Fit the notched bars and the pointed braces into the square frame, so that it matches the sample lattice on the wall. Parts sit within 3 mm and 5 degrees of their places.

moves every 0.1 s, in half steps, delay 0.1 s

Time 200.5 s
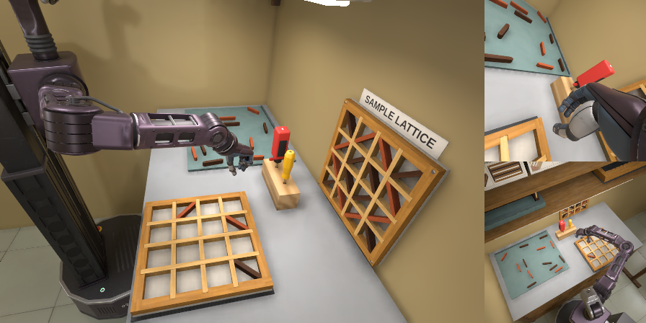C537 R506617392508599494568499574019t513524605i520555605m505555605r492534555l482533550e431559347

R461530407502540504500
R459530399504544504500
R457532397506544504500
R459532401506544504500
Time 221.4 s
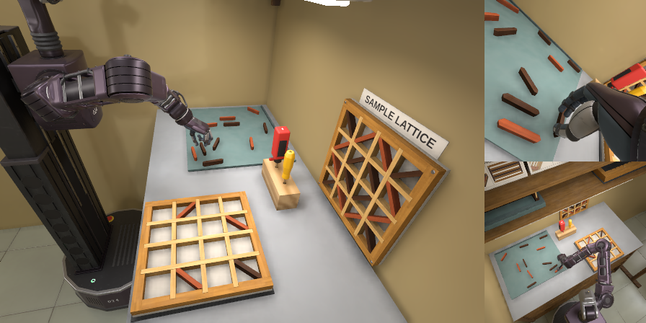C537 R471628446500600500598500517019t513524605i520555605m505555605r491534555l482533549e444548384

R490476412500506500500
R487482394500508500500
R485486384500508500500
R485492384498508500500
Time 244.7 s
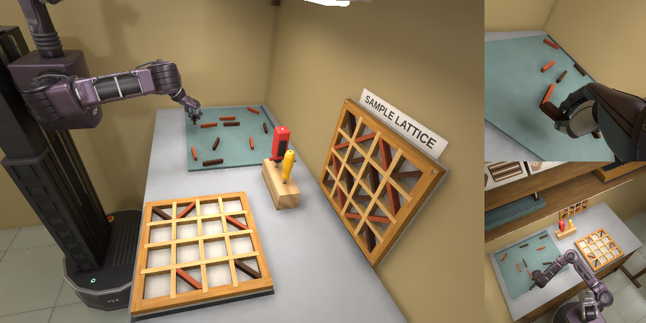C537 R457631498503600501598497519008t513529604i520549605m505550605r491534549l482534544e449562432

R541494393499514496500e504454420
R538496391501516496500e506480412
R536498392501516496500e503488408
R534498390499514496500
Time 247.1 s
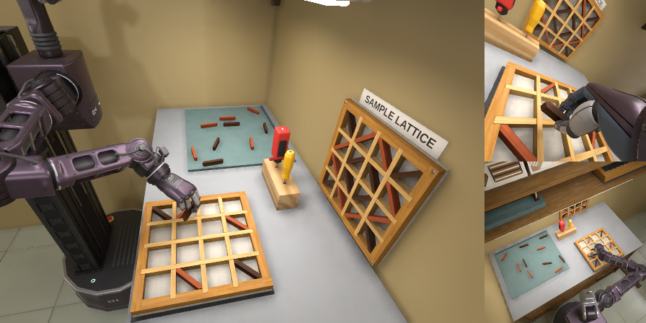C537 R474630364519598497591481462008t513529604i520549605m505550605r492535548l482534544e391579333

R470502390499516496500
R468504392497516497500
R467508395497514495500
R466512399497514497500
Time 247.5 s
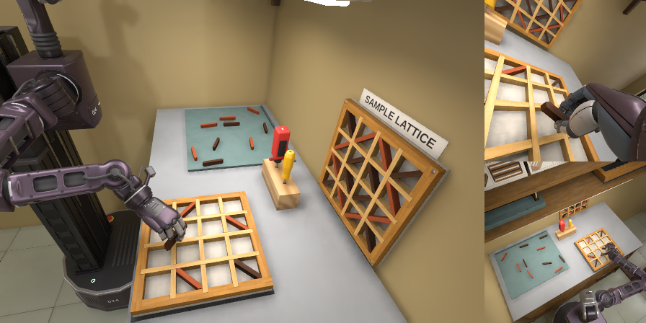C537 R468630342521598494586479453008t513529604i520549605m505550605r492535548l482534544e376583332

R468518413499512496500
R473526433499510496500
R481530457498508499500e484516504
R491526482e497516503
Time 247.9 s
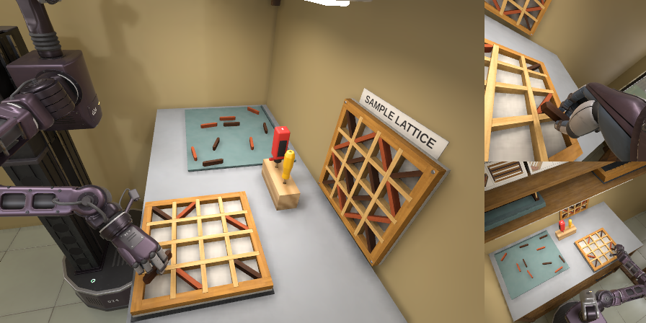C537 R462634324523597492581476447008t513529604i520549605m505550605r492535548l482534544e367584333

R500518498e504508501
hold
hold
hold
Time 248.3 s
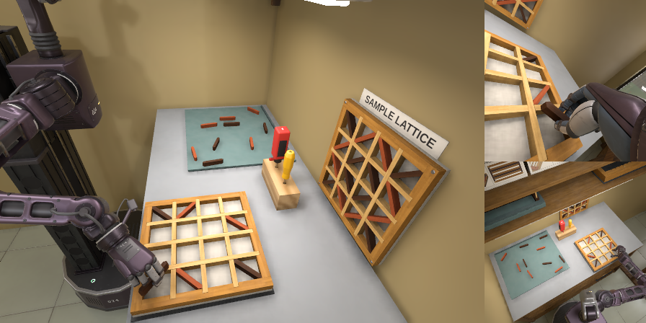C537 R461638321523597490580476445008t513529604i520549605m505550605r492535548l482534544e366586333

Rt500508498m500496498
R500500502
R500502502500500498500
R500506502
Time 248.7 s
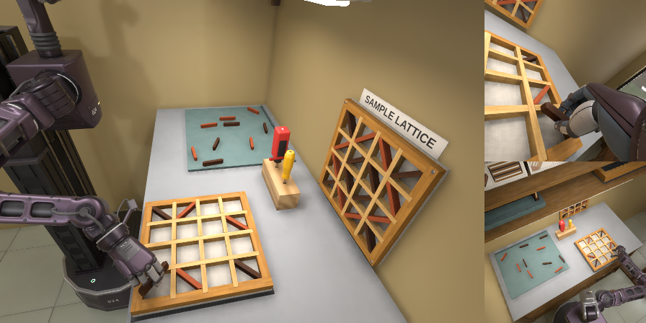C537 R461638321523597490580476445008t512528605i520549605m505550605r492535548l482534544e366586333

R501510504499502496500
R503512503497504497500
R503512503497504497500
R501508504
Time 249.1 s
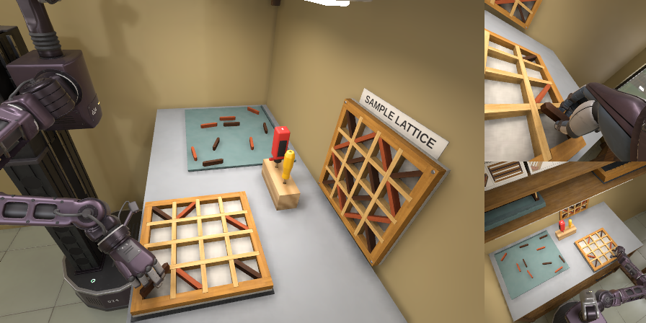C537 R461640321525596489579473444008t512528605i520549605m505550605r492535548l482534544e366587333

R500506502
R498504499498500500500
R497504497497500503500
R500504500491500506500
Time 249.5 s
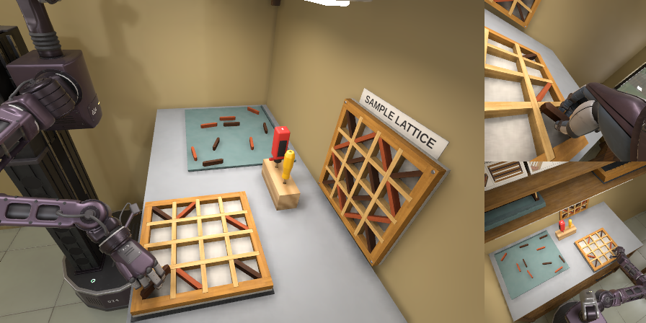C537 R461641321525596488578472444008t512528605i520549605m505550605r492535548l482534544e367588334

R503504503490500509500
R501504504494500510500
R499502502502500510500
R502500500510500516500
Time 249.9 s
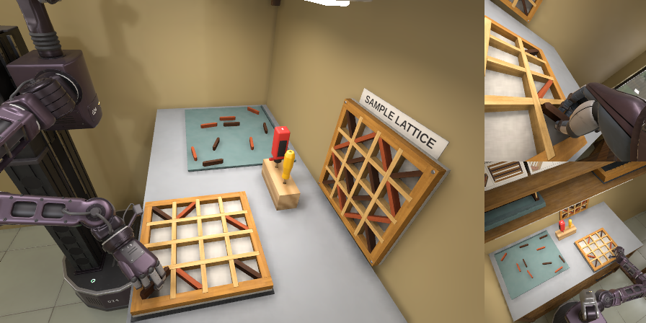C537 R461642321520597484580475445008t512529605i520549605m505550605r492535548l482534544e369587333

R504502499514500521500
R506502499515500525500
R506502499514500523500
R504506501510500516500
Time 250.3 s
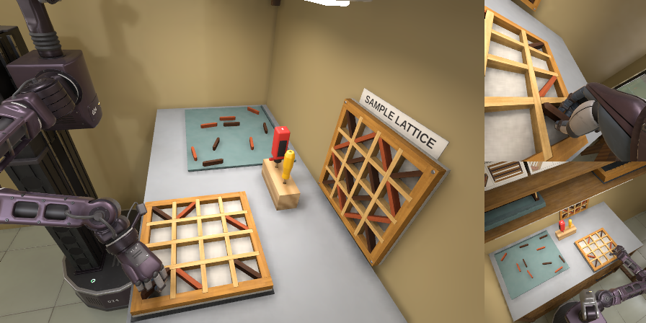C537 R462643321506600493582491444008t512529605i520549605m505550605r492535548l482534544e374583332

R502508501
R500512502
R500510502
R500510502
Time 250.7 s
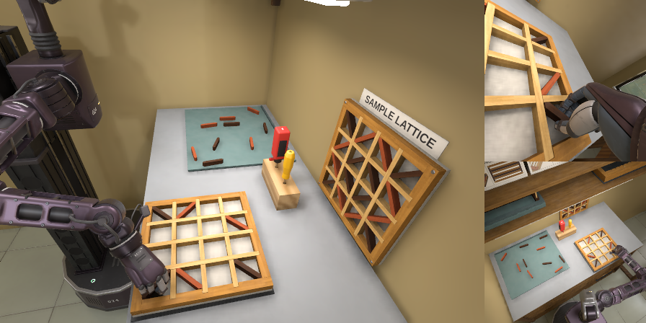C537 R462645320501600496582497443008t512529605i520549605m505550605r492535548l482534544e377581332

hold
hold
hold
hold
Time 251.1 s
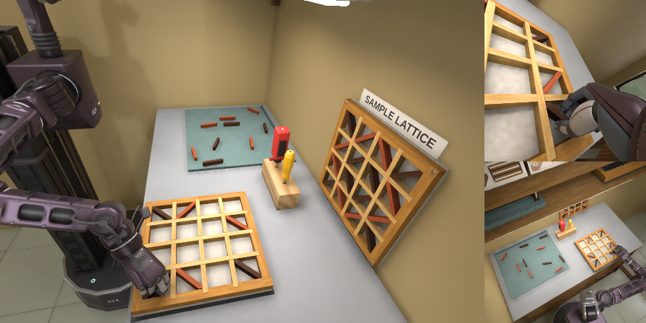C537 R462646320501600496582497443008t512529605i520549605m505550605r492535548l482534544e378581332

Rt502509498m500496499
R501500504
hold
hold
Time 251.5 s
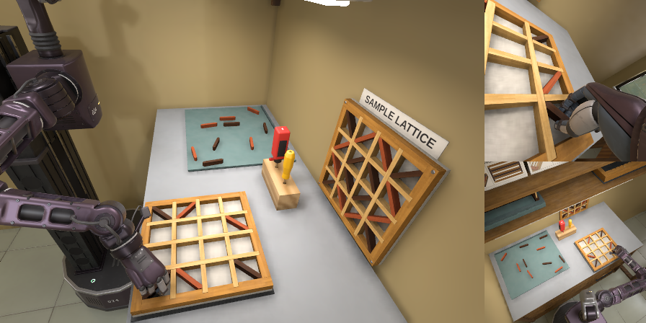C537 R462646321501600496582497443008t513529605i520549605m505550605r492535548l482534544e378581332

R501500504
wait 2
Rt501505498i499497499m500498499
Rt500501500i500499500m500499500
Rt500498500i500502500m500502500
Rt500496500i500504500m500504500
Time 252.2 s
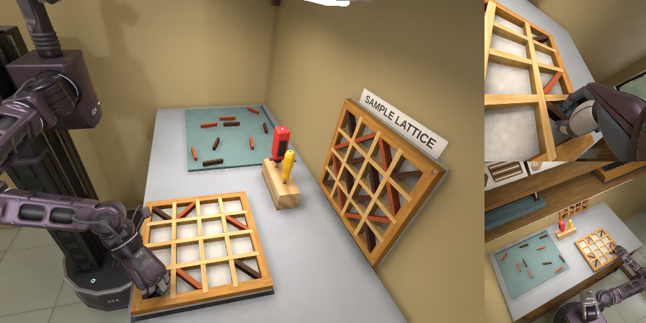C537 R462646321501600496582497443009t513528605i520550605m505550605r492535548l482534544e378581332

Rt500494500i500506500m500506500r500500501l500500501
Rt500494500i500504500m500503500r500500503l500499503
Rl500499503
Rr500500503l500500502
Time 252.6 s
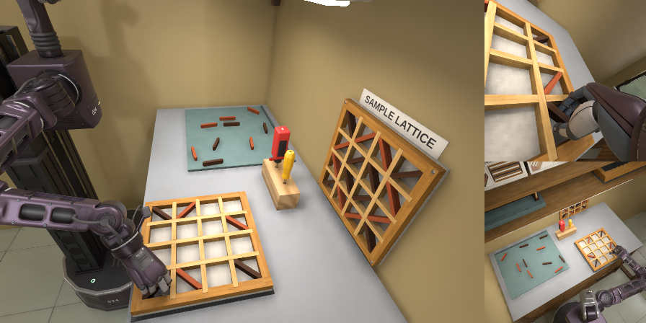C537 R462646321501600496582497443019t512524605i520555605m505555605r492535550l482534545e378581332

Rt501499499l500500501
Rr500500502l500500501
Rl500500501
R500498502t500501500r500500502l500500501
R500492502
R500480502l501500501
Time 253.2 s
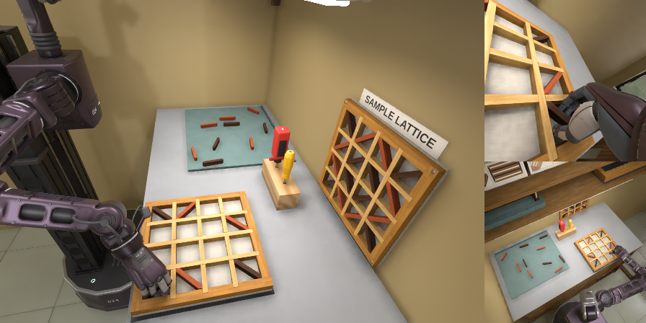C537 R462646321501600496582497443021t513522604i520555605m505555605r492535554l481534548e378581332

R501466506500498500500r500499501
R506452517500494500500
R516446537500484500500l500499501
R532452568500472500500e515500500
